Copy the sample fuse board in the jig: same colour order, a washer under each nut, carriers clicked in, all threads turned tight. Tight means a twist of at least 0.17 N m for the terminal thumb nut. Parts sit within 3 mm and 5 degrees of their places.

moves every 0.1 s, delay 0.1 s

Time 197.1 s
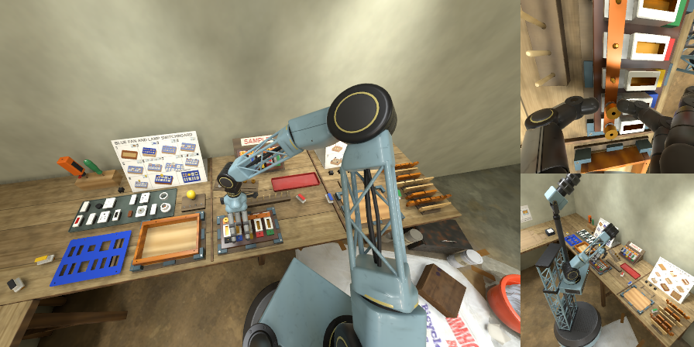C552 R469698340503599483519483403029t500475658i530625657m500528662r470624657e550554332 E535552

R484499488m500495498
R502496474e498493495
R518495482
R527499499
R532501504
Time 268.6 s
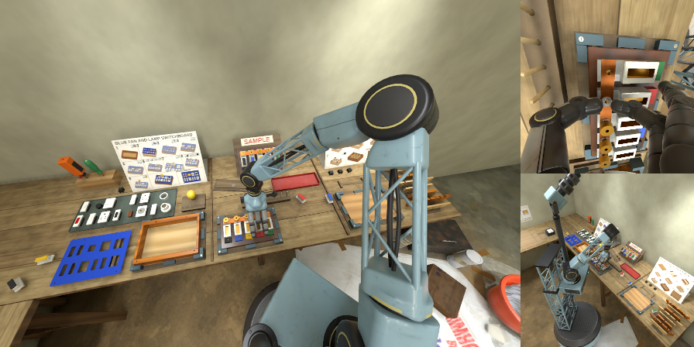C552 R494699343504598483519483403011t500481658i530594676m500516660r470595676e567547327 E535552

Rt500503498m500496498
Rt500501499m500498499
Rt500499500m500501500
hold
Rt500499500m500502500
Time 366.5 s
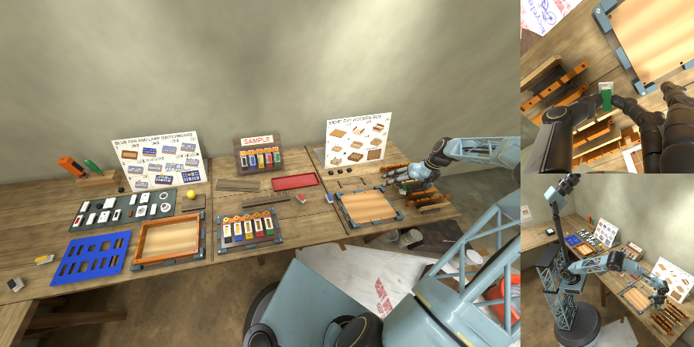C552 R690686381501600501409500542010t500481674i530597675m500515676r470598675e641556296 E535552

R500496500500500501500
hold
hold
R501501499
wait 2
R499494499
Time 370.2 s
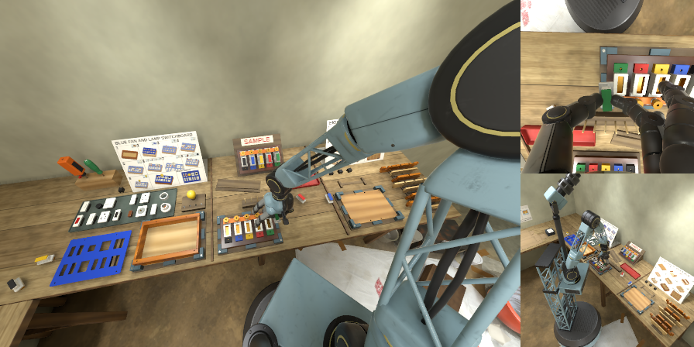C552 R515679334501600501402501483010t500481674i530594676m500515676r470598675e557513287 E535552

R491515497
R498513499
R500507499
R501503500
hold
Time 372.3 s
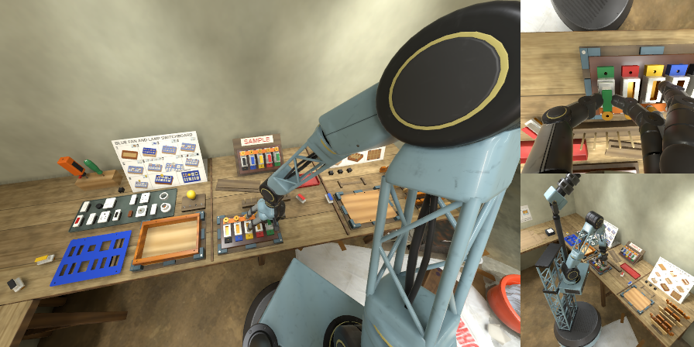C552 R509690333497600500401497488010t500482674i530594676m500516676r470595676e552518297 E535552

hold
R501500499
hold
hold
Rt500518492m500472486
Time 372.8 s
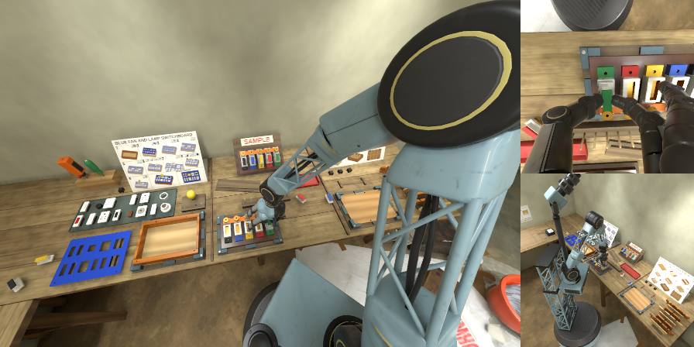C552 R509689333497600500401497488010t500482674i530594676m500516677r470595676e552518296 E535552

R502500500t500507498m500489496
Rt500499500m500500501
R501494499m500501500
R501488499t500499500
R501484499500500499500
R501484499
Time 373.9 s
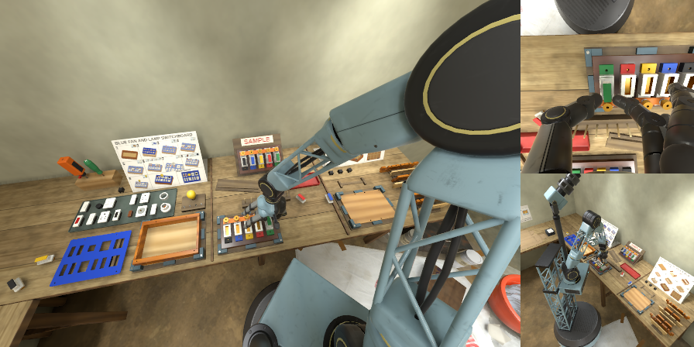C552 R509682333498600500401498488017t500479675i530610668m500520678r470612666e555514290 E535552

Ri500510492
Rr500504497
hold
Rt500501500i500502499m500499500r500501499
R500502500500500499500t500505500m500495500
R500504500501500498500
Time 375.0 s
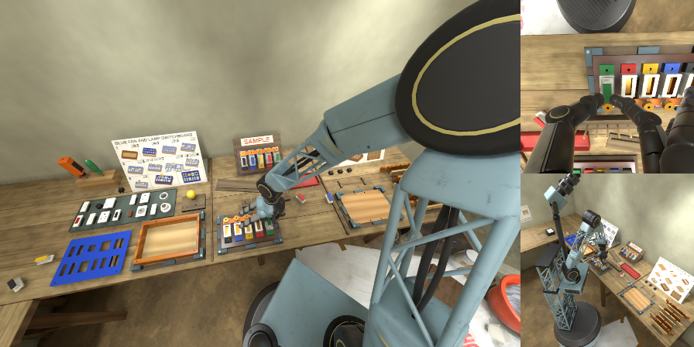C552 R509683333500600501401500488005t500484676i530624657m500513678r470623659e552515290 E535552

R501502499t500507498i500497503m500491497r500499500
R501504499t500499500i500501499m500501500r500502498
R501506500t500500501m500503501r500504496
R501506500r500503497
R501505499m500502501r500505496
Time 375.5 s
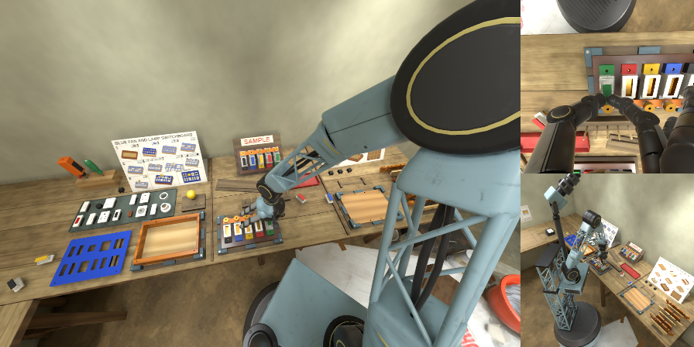C552 R509684333500600501401500488002t500486675i530623658m500511677r470620661e552515292 E535552

R501505499i500501500
R501505499i500500501
R501506500i500500501
R502507500
R502508500
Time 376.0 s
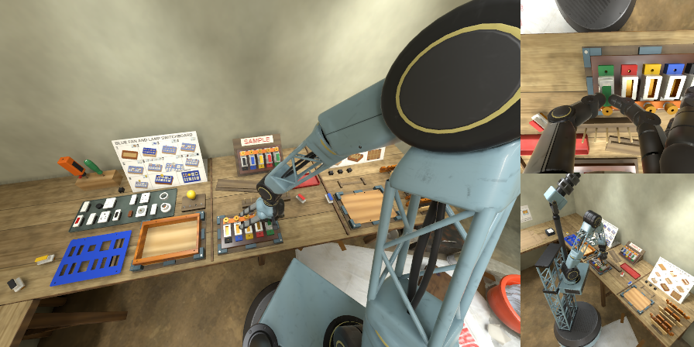C552 R508686333500600501401500488003t500485676i530625657m500512677r470623659e551517294 E535552

R502509499i500501499m500501502
R502509499m500502502
R502509500t500500499m500503503
R501500500
Rt500501499m500504504
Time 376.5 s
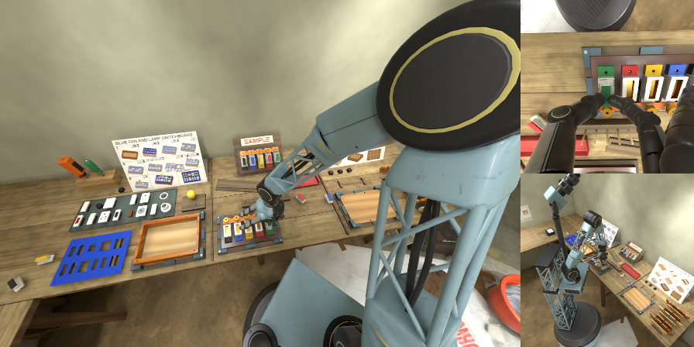C552 R508687333500600501401500488003t500484676i530623658m500511676r470623658e551517294 E535552

R501502500
Rm500501500
Rm500500499
Rt500500501m500499499
Rt500499501m500500499
R501496499t500495501m500504500
R501490499t500492501m500506500
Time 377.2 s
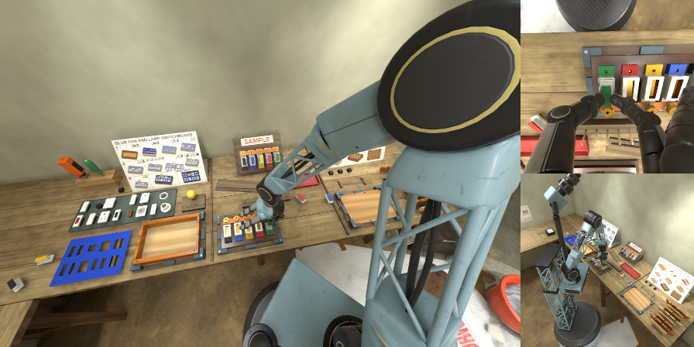C552 R509687333500600501401500488006t500485676i530623658m500514678r470623658e551517293 E535552

R502486500t500493500m500505500
R502485500t500497500m500502500
R500489499
R500494500t500501500
R501497500
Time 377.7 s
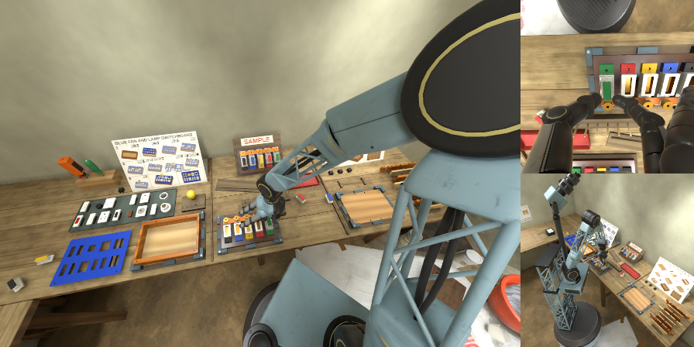C552 R509681333500600501401500488017t500478676i530623658m500519678r470623658e553514289 E535552

hold
hold
hold
R507501505500504500500t500499500
R515501511500509500500t500496500m500504500
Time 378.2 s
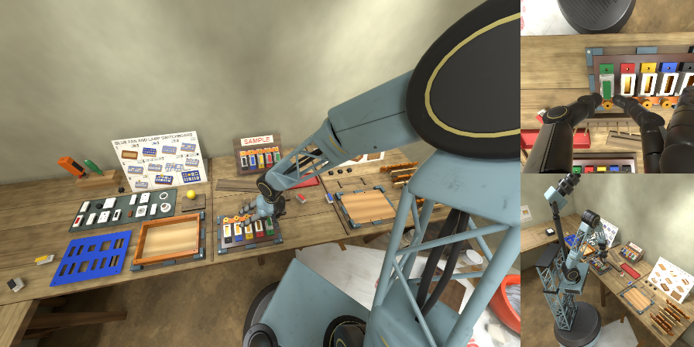C552 R509680333500600501401500488016t500479676i530623658m500519678r470623658e554514288 E535552

R527502522500516500500t500492500m500507500
R537503531500522500500t500490500m500510500
R544505536499526501500t500489500m500511500
R547505538500528501500t500488500m500511500
R548504539500528500500t500490500m500509500
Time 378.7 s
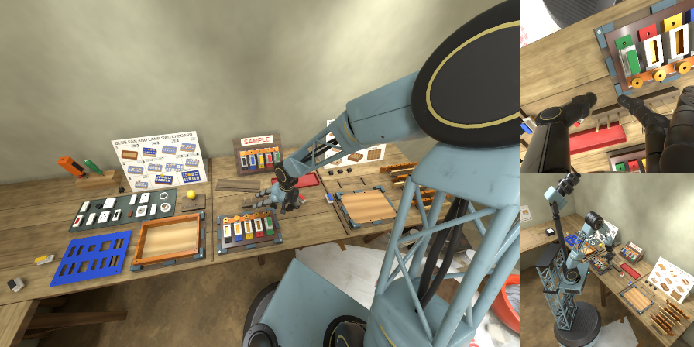C552 R529682350499600500405499531042t500467676i530623658m500532678r470623658e562517294 E535552

R547504539500528499500
R545505537500527499500
R542505534501524499500
R533505526501519500500
R524507519501514500500
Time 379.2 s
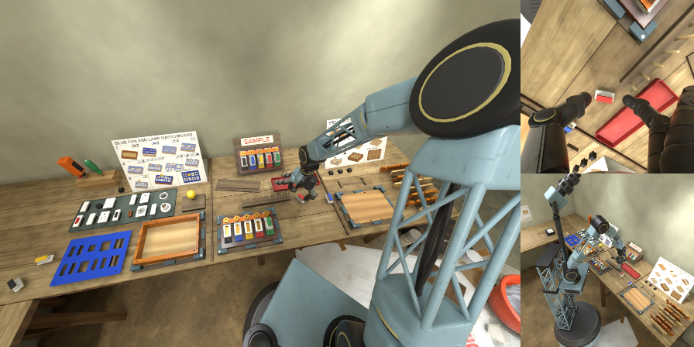C552 R550685369499600499429500570054t500460676i530623658m500537679r470623658e569523302 E535552

R514512510500507499500
R506515504500503499500
R501512501
R501506500
R501503499
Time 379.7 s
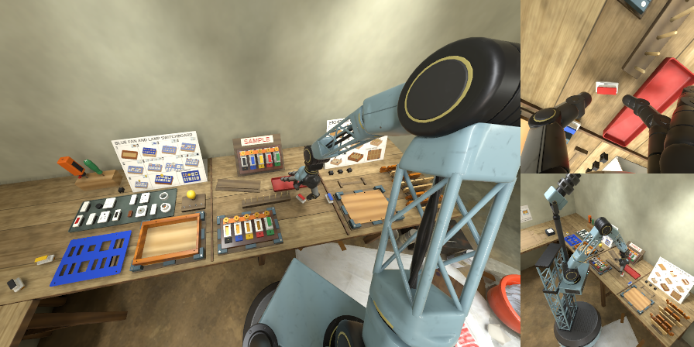C552 R554690372500600499434501575054t500460676i530623658m500537679r470623658e570527307 E535552

hold
hold
hold
hold
R501510500501500500500
R501519500501501500500t500501499m500498499
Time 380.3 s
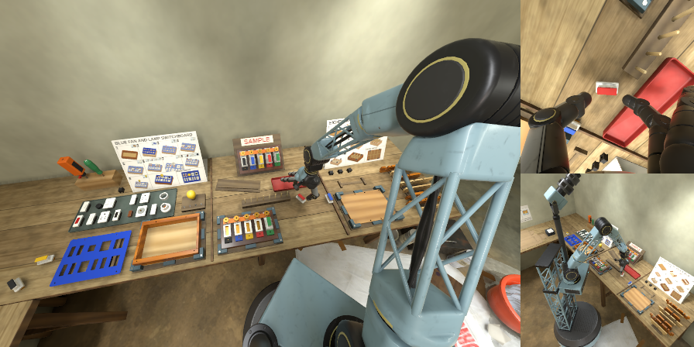C552 R554691373500600500434500575054t500460676i530623658m500537679r470623658e569527308 E535552

R501523500t500502500m500499500
R501520500t500502500m500498500
R501514500t500502500i500501499m500497500r500501499
R501509500t500506499i500499501m500491498r500499501
Rt500501500i500502498m500499500r500502498
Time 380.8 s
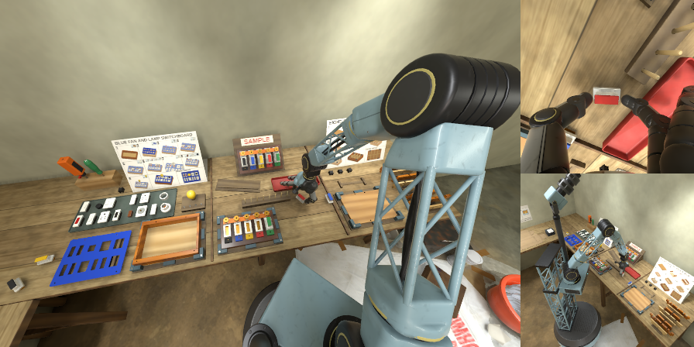C552 R554701373500600500435500576049t500462676i530623659m500534678r470623659e569533314 E535552

R501501499
hold
Rt500503500i500502498m500496500r500502498
Rt500507500m500492500
Rt500511500m500489500
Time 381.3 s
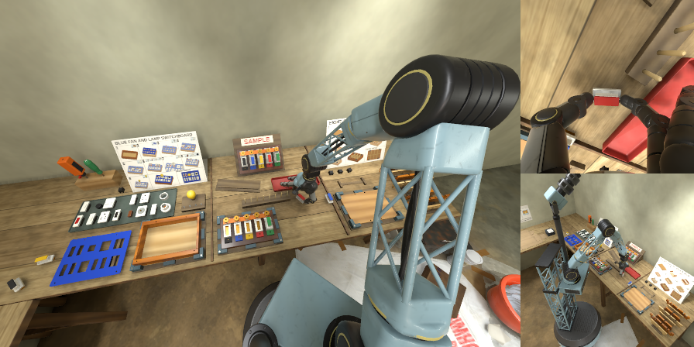C552 R554701373500600500435500576041t500466676i530622659m500530678r470622659e568533315 E535552

Rt500504500m500499500
Rt500509497i500501499m500485495r500501499
Rt500518493i500498502m500470487r500498502
Rt500525490i500494505m500459481r500494505
Ri500492506r500492506
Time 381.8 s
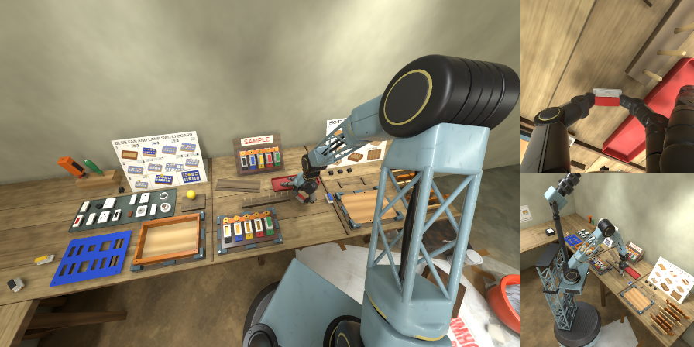C552 R554701373500600500435500576036t500469676i530620661m500528678r470620661e568533314 E535552

R501499500t500526490i500492506m500459481r500492506
R501497500t500525491i500494504r500494504
R501491499i500498501r500498501
R501485499
R501480499
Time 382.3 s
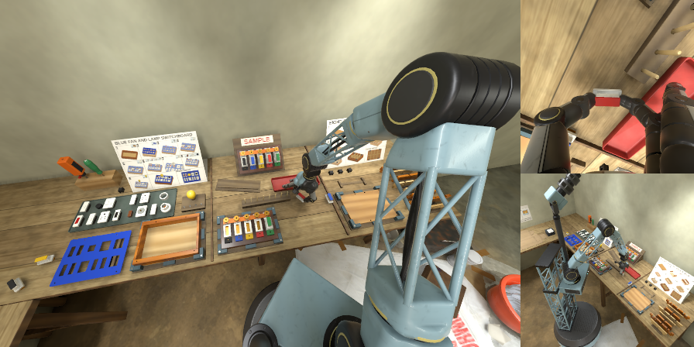C552 R554698373500600500435500576035t500470675i530604673m500528678r470604673e569531312 E535552

R500476500
R500475500i500504497r500504497
R500478499
R501485499
R501491500
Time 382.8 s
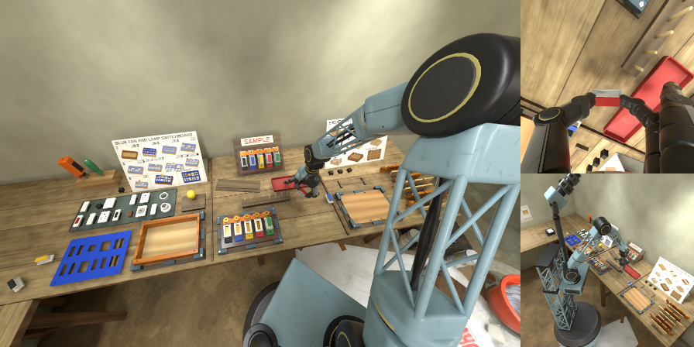C552 R554686373500600501435500576035t500470675i530602674m500528678r470602674e569525305 E535552

R501496500
hold
hold
R500492499
R499484498
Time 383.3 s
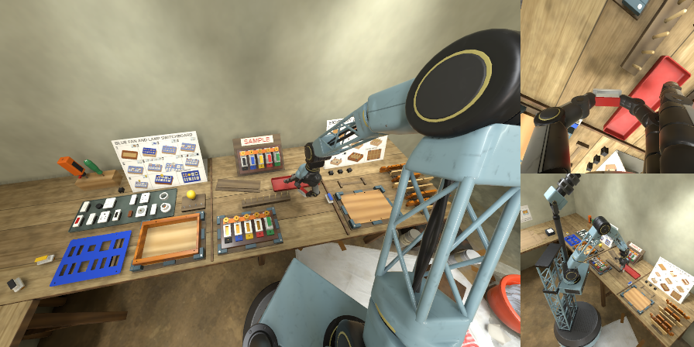C552 R554684372500600500435500576035t500470675i530602674m500528678r470602674e569523303 E535552

R493478494500502500500
R485477488500504500500
R471482479500507500500
R460488470500511500500
R453494465500512500500
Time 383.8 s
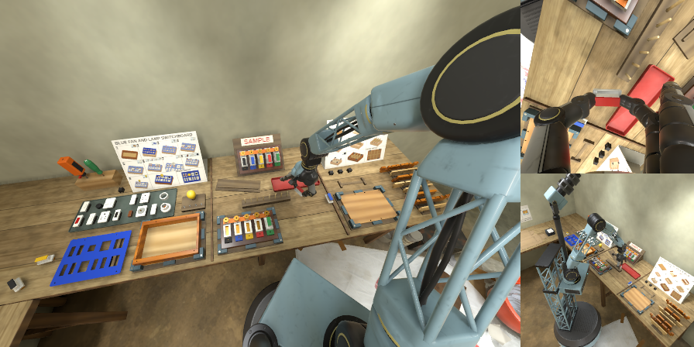C552 R542675364500600501443499582035t500470675i530602674m500528678r470602674e562516293 E535552

R450498464500512500500
R450500464500513501500
R450500463499513501500
R450499463499513500500
R451499464500512500500
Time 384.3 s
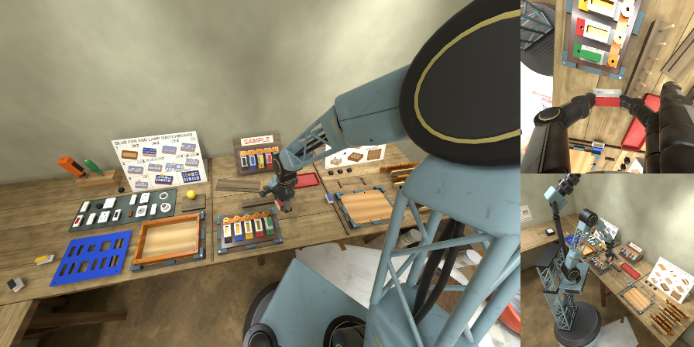C552 R515674344500600501465499594035t500470675i530602674m500528678r470602674e547511283 E535552

R456501467500511501500
R463504473500509501500
R473511480499507501500
R482519487499504500500
R492522494
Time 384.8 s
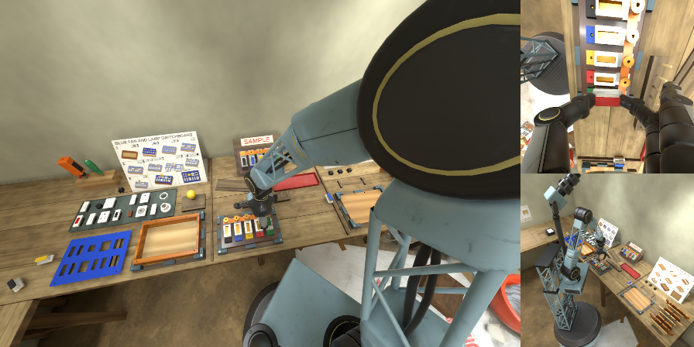C552 R498677332500600501479500598035t500470675i530602674m500528678r470602674e537511280 E535552

R498520498500501501500
R501513499
R502507499
hold
R501501500
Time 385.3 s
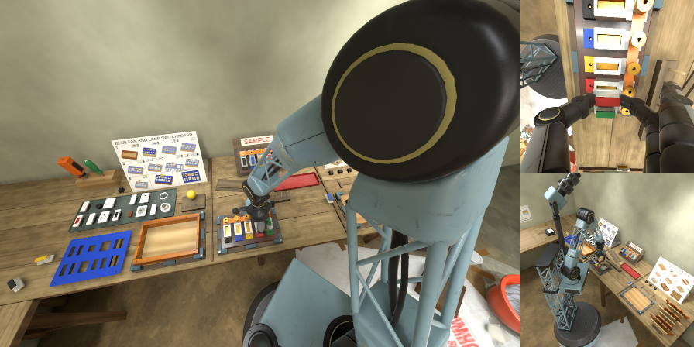C552 R497685331500600500481500598035t500470675i530602674m500528678r470602674e532515285 E535552

hold
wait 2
R501501499
R500502499500501501500
R499504498
R500505499500501501500
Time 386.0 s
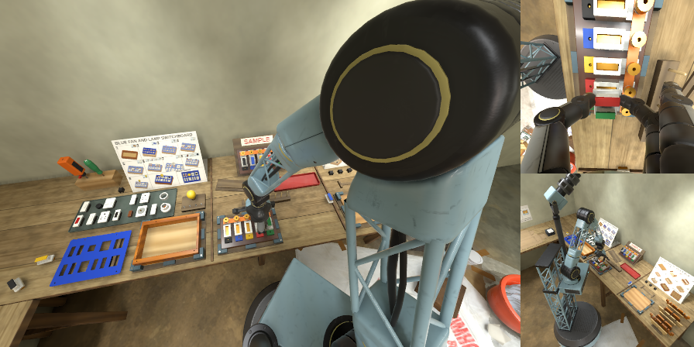C552 R496686331499600500481499598035t500470675i530602674m500528678r470602674e532516286 E535552

R501505499
R501504500
R501504500
R501504499
R501504499
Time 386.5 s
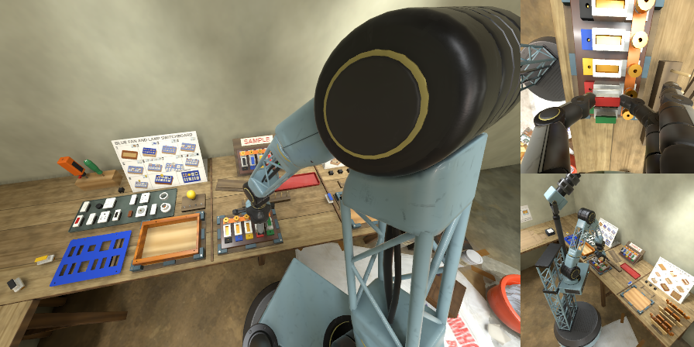C552 R496688330498600500482499598035t500470675i530602674m500528678r470602674e532517288 E535552

R501504499
R501505499
R501506500
R501507500
R501507499
